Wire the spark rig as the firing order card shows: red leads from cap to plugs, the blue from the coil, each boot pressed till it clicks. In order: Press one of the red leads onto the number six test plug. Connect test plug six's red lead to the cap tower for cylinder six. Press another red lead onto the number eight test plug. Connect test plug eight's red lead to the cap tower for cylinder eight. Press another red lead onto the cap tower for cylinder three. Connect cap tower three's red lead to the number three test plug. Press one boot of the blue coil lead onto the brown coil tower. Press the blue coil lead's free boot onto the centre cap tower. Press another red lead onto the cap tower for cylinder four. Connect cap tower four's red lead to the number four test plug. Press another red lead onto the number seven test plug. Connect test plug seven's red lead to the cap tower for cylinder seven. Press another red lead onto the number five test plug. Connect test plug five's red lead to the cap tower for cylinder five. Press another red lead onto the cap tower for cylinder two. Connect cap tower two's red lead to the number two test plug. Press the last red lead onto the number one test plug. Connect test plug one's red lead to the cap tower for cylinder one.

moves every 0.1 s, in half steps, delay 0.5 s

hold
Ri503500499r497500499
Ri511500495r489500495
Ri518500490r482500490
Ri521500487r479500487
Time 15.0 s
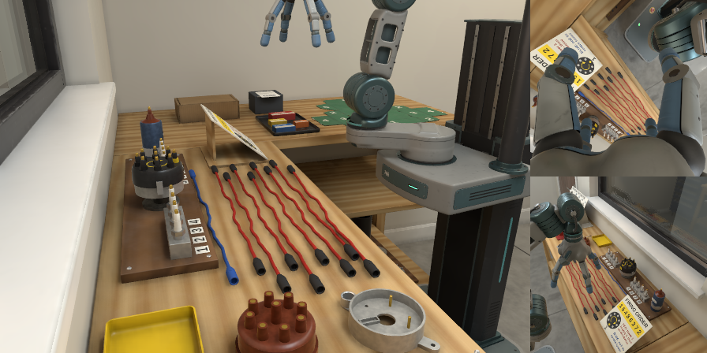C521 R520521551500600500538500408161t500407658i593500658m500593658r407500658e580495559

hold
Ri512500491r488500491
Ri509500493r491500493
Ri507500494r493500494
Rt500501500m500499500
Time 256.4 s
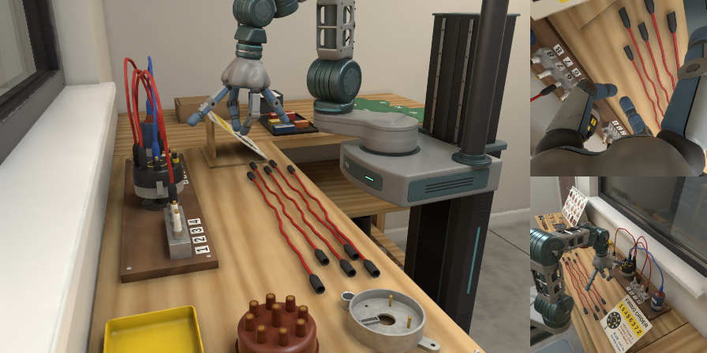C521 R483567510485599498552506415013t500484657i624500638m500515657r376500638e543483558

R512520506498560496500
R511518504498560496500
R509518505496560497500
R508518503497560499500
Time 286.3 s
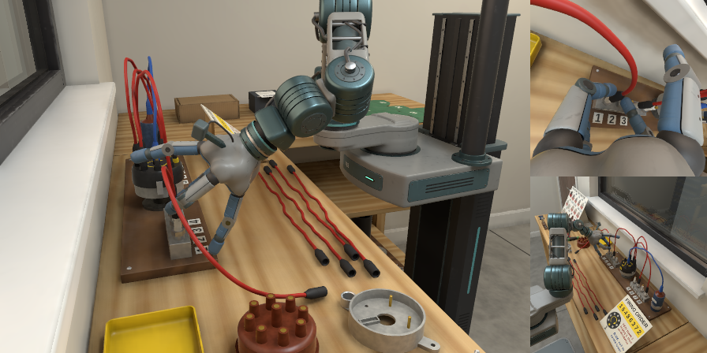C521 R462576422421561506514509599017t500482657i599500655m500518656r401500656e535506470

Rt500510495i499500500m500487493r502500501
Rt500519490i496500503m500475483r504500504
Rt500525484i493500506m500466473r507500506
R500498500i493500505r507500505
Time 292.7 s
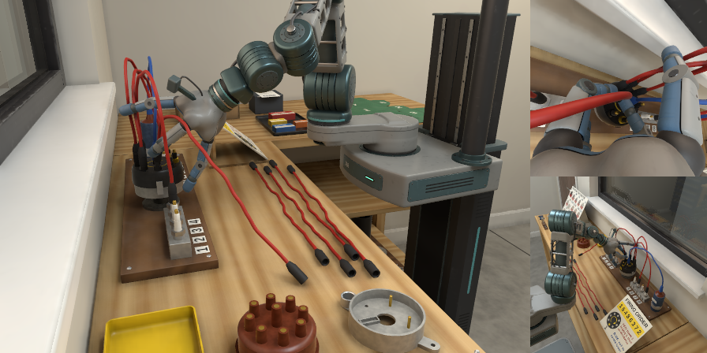C521 R445567466421560508514506599008t500485656i597500656m500512656r404500656e528489505

R508524498t500526483i498500501m500463470
Rt500527481m500462467
Rm500463468
R511520495502498495500
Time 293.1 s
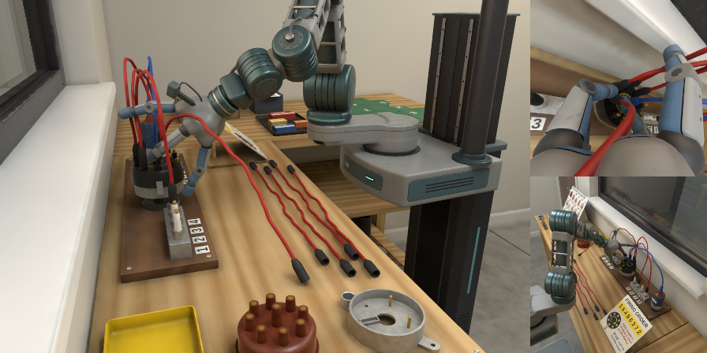C521 R444569467420560508515507599006t500486656i599500655m500511655r403500656e528490503

hold
R512518497
R506510499501498497500
R503502501500500500500t500526482i498500501
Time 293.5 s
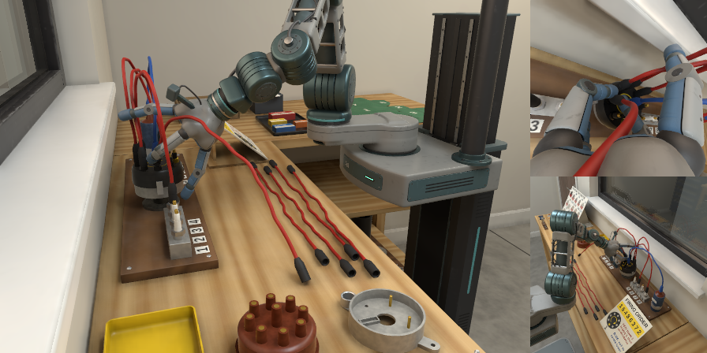C521 R443570467420559508515507599005t500485656i599500655m500509655r402500656e527490503

R504500500t500520488i505500497m500473479r493500496
R505500497t500506497i515500491m500493495r485500491
R507498497t500495502i520500487m500509502r481500488
R509496496t500494502i520500486m500511502r482500487
R509490496t500494502i514500489m500511503r486500489
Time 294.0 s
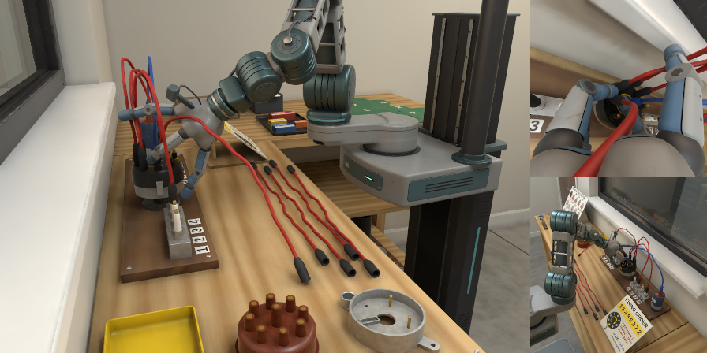C521 R443570467420559507514507599004t500486655i599500655m500509655r402500656e527490503

R505482497t500497501i507500494m500506502r493500494
R502478499m500501500r496500497
R500480500t500501500m500499500
hold
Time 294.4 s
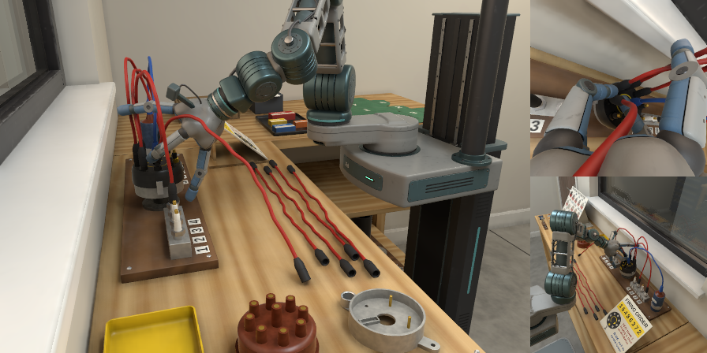C521 R443570467420559508515507599009t500484656i611500648m500512655r390500649e528490503

hold
hold
hold
R500498500
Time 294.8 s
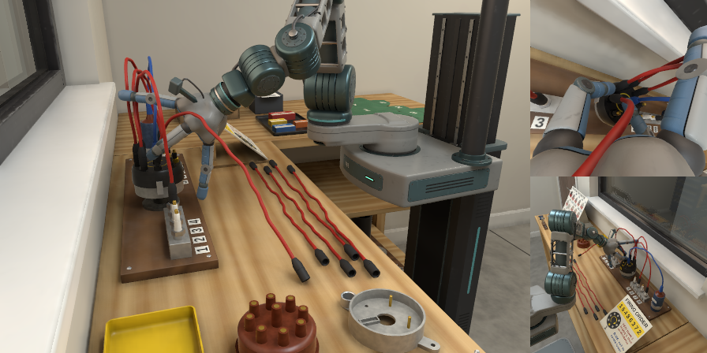C521 R445567466420559507514507599023t500479658i624500638m500521658r377500639e529489504

Rt500505500m500495500
R501500502
Rt500506500m500494500
Rt500506500m500494500
